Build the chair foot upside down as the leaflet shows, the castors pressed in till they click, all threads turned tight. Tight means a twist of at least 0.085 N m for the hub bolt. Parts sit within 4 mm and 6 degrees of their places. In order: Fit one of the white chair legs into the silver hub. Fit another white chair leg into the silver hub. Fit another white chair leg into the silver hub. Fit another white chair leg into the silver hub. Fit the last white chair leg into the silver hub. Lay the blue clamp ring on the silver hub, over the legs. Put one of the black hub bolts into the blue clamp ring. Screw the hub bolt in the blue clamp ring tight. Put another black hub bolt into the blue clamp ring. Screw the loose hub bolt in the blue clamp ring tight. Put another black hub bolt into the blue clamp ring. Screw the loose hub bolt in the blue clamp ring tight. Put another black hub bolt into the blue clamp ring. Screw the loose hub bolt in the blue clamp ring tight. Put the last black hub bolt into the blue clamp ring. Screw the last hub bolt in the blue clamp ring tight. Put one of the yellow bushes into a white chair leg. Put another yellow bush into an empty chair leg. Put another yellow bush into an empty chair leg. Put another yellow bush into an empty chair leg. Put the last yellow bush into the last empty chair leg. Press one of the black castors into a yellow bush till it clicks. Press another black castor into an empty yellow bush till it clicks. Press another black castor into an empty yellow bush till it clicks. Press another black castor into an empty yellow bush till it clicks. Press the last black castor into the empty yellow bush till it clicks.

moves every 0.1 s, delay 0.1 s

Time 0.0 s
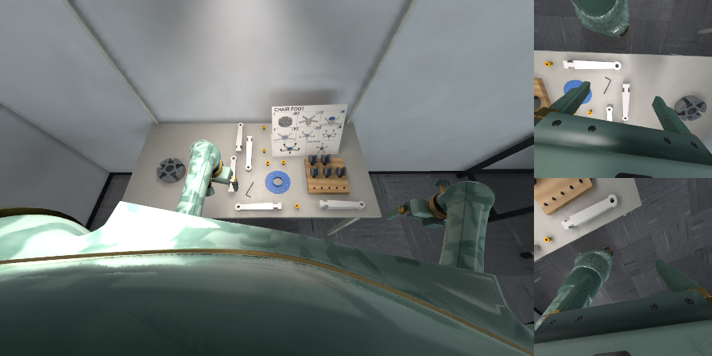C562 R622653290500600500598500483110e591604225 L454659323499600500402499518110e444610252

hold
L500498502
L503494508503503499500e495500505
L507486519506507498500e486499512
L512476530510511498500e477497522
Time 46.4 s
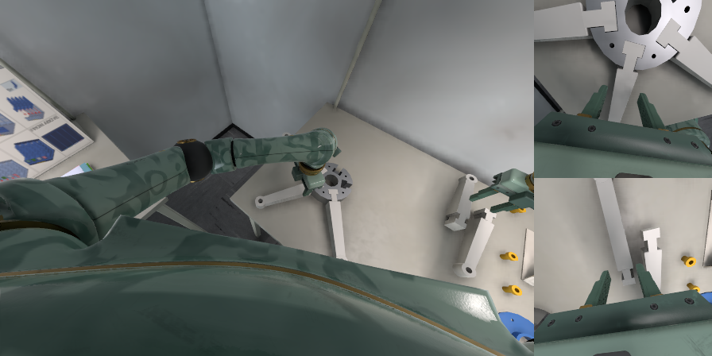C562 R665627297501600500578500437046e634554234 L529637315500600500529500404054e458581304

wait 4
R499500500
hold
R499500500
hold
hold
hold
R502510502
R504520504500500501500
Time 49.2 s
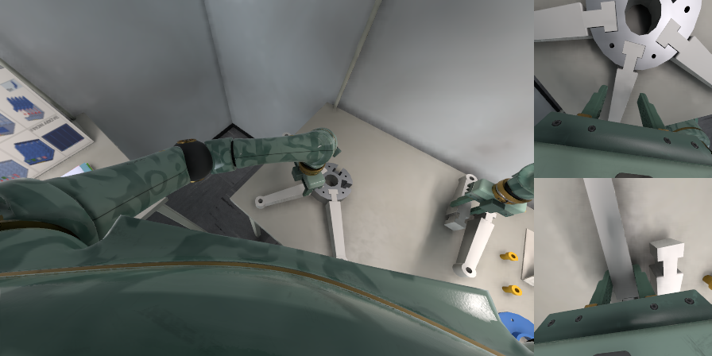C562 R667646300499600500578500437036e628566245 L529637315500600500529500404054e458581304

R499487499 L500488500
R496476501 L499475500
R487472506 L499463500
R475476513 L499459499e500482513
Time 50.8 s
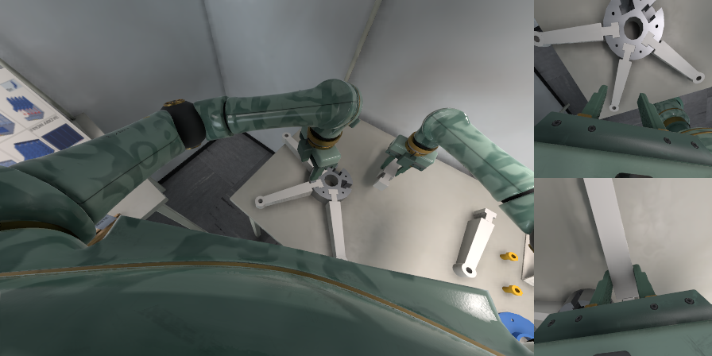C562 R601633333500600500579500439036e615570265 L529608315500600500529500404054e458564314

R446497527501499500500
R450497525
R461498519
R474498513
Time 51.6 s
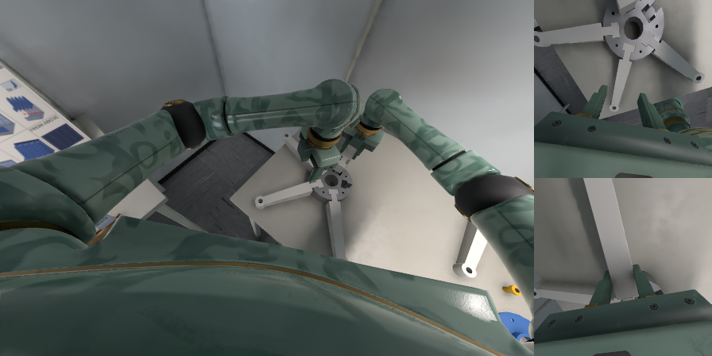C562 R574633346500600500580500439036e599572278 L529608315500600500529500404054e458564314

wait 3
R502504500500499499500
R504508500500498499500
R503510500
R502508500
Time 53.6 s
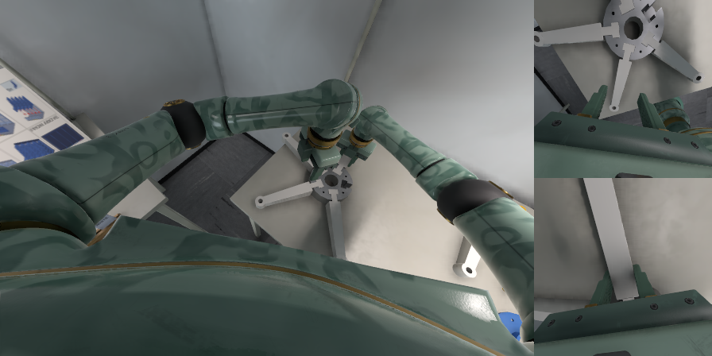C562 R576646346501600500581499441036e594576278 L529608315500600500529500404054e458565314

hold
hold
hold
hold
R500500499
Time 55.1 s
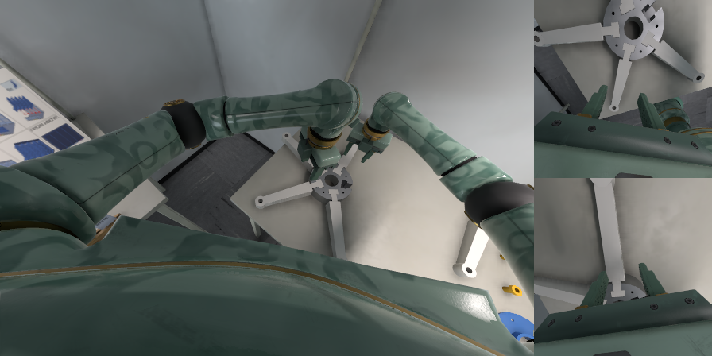C562 R581632343501600501590500456055e603572275 L529608315500600500529500404054e458565314

R545493466499458500500
R548496464499455500500
R549498463499453500500
R550499463499452500500
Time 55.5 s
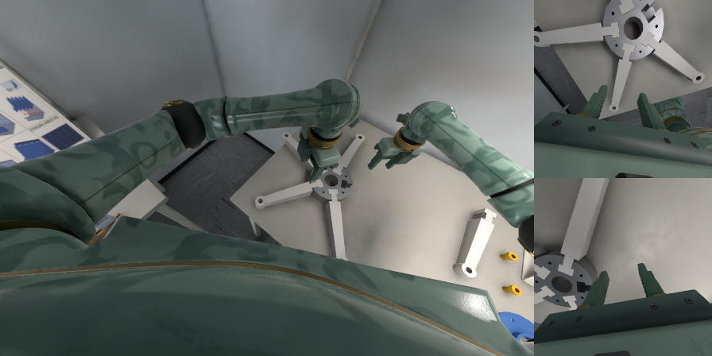C562 R600630329500600500599499515052e617570262 L529608315500600500529500404054e458565314

R550499462499452500500
R549499463500454500500
R550499463500453500500
R550499463500452500500
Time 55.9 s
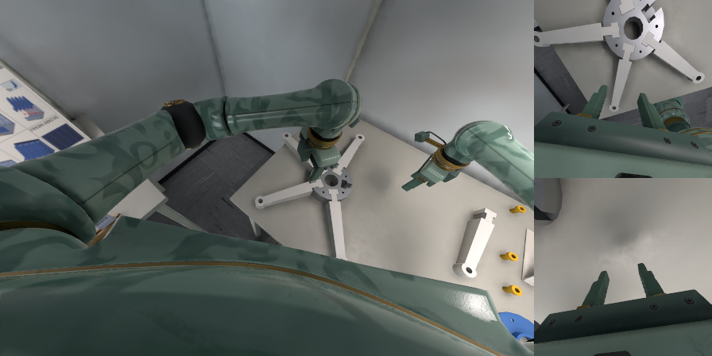C562 R624629312501600501560499580052e630563241 L529608315500600500529500404054e458565314

R549499464500452500500
R550499463500452500500
R550499463499452500500
R550499463500453500500
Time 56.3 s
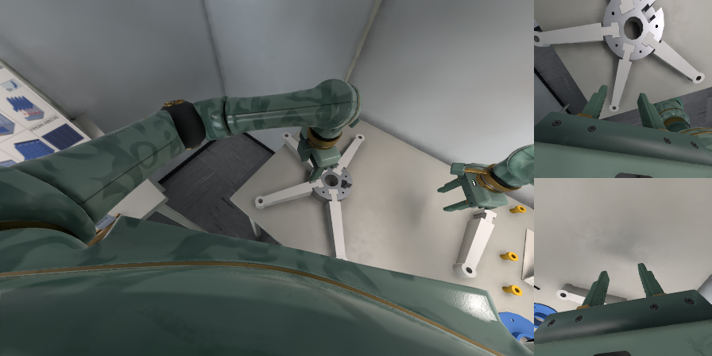C562 R642629299500600501504499600052e634556231 L529608315500600500529500404054e458565314

R549499464500453500500
R546499466500455500500
R542499469500459499500
R532499476500469499500
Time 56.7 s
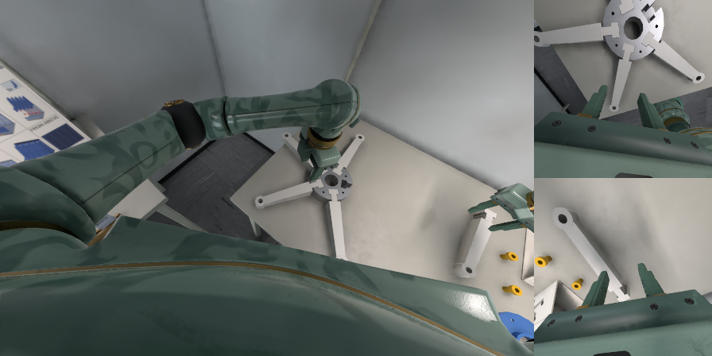C562 R662629285500600500442500581052e637549223 L529608315500600500529500404054e458565314

R522499483500478500500
R511499491500489500500
hold
hold
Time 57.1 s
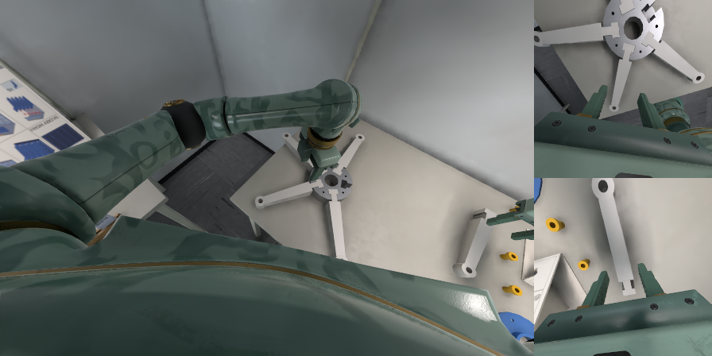C562 R670629279500600500422500563052e637547220 L529608315500600500529500404054e458565314

hold
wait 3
R502509502
R505520505
R506526506
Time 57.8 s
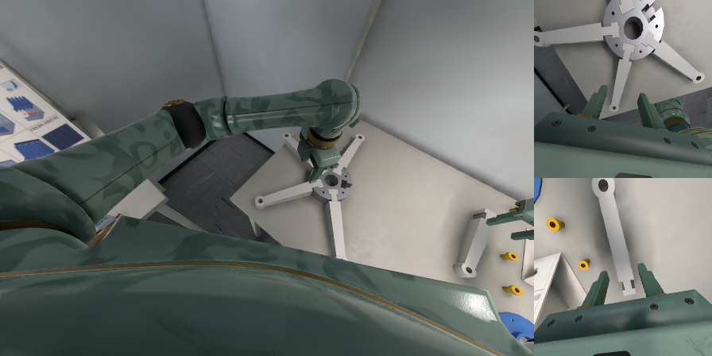C562 R671630279500600500422500563052e637548221 L529608315500600500529500404054e458565314

R506525505
R504524502
R502522501
R501519500
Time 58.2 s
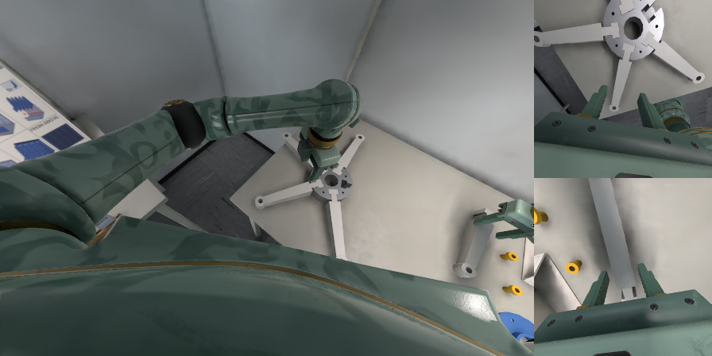C562 R673641281499600500422499563052e634558227 L529608315500600500529500404054e458565314

R500516500
R499510500
hold
hold
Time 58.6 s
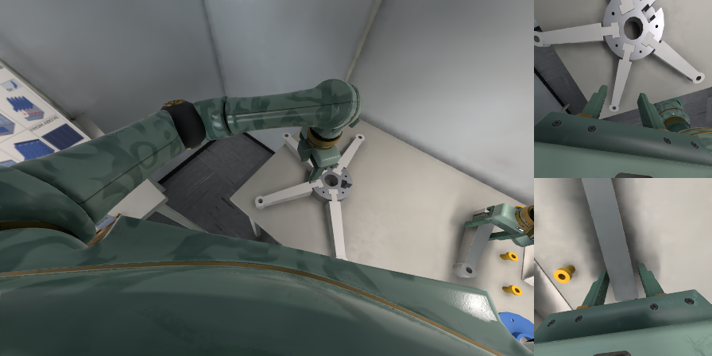C562 R673648281500600500423500563052e632563230 L529608315500600500529500404054e458565314

hold
hold
R500500499500500500460
R500500499500500500460
R500499500500500500460
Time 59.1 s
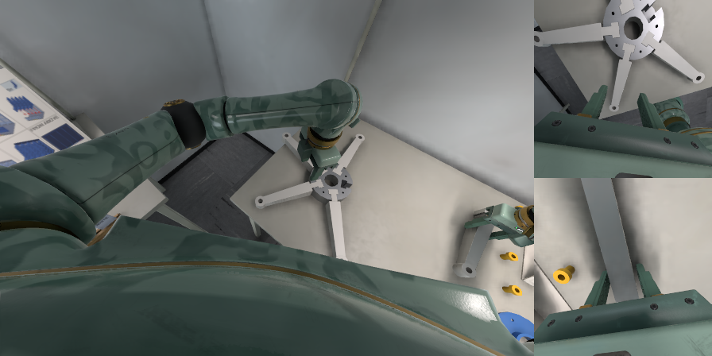C562 R673648281500600500423500563036e632563230 L529608315500600500529500404054e458565314

R500499500500500500490
R500499500500500500490
R500499500500500500490
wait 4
R499487499500501500500
R499476499500503500500
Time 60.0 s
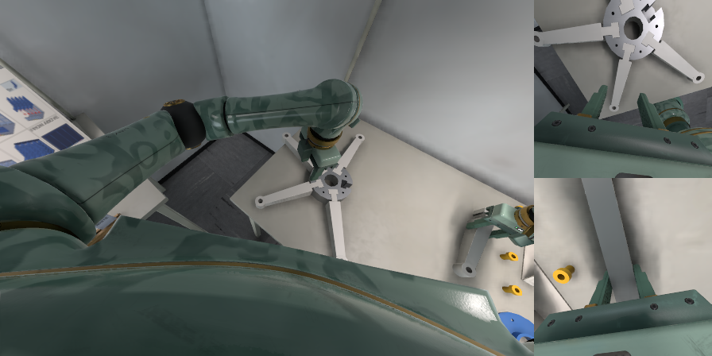C562 R673648281500600500422500563036e632563230 L529608315500600500529500404054e458564314

R500472499500513500500
R499474500500525500500e507480494
R499479500500537500500
R500485500500544501500
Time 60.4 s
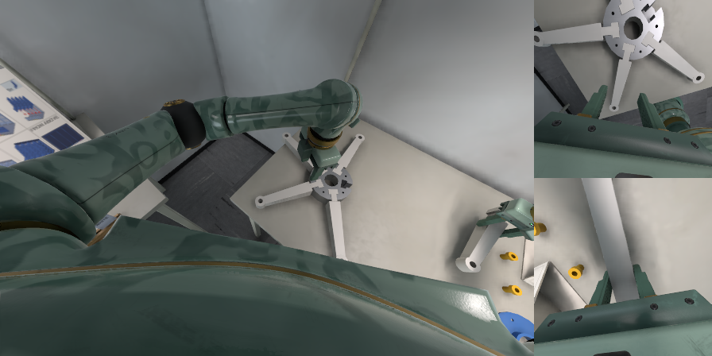C562 R673637281501600500441500581036e635554225 L529608315500600500529500404054e458565314

R499491499500546501500
R500494499499544500500
R499496500499535500500
R499497500500523500500
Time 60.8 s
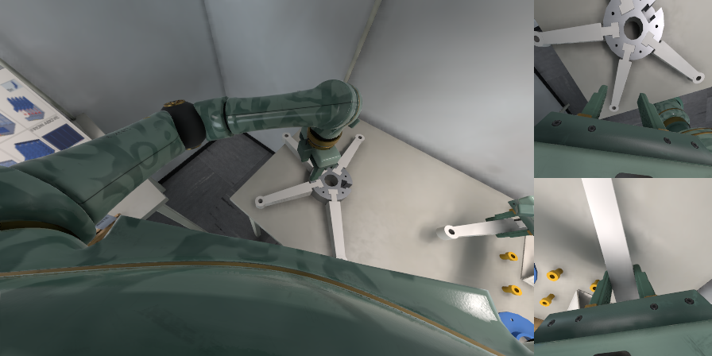C562 R673634281500600500496500600036e636552225 L529608315500600500529500404054e458565314

R500498500500512500500
R500498499
hold
hold
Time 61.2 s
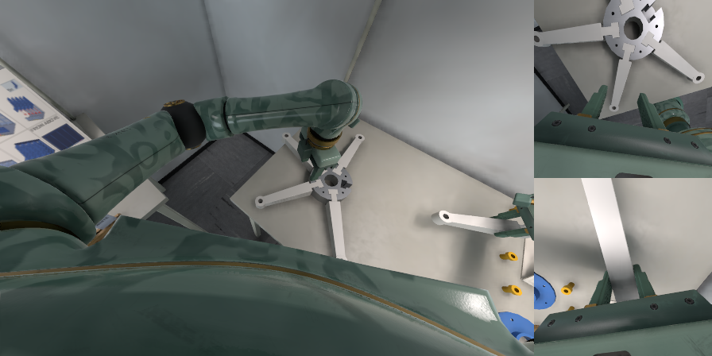C562 R673634281501600500518500598036e636552225 L529608315500600500529500404054e458565314

B500501501
B497507509
B491517524
B484527539
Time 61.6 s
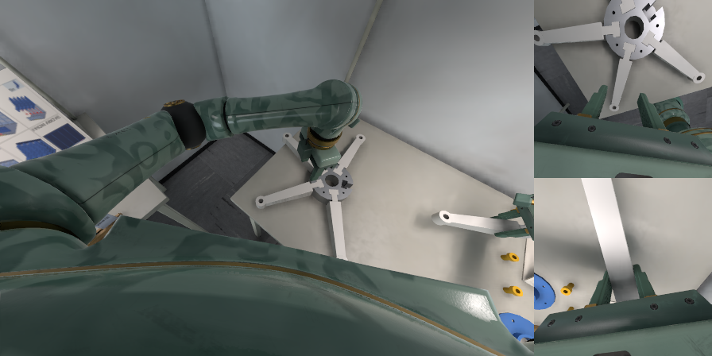C562 R672635281500600500517500598036e633552226 L529608315499600500529500404054e454565313

B478536551
B475541558
B476539557
B478536553
